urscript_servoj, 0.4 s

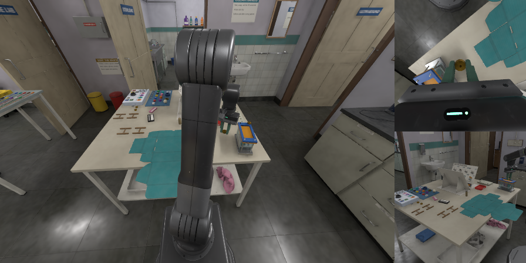R joints 18 25 88 0 67 -167, 468 -198 202, 0 1 -100, 52 86 1, 23. Torso joints 443. Base. Head -4 40. Camera -84 -6 674, 76 -5 -64, -7 -100 0
servoj([0.3106, 0.4373, 1.5365, 0.0061, 1.1664, -2.9134])
rq_move(202)
set_torso([0.443])
set_base([0.000, 0.000, 0.0000])
set_head([-0.0698, 0.6997])

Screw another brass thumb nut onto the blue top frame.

servoj([0.4929, 0.5513, 1.4103, 0.0036, 1.1799, -2.9290])
rq_move(254)
set_head([-0.0677, 0.6994])
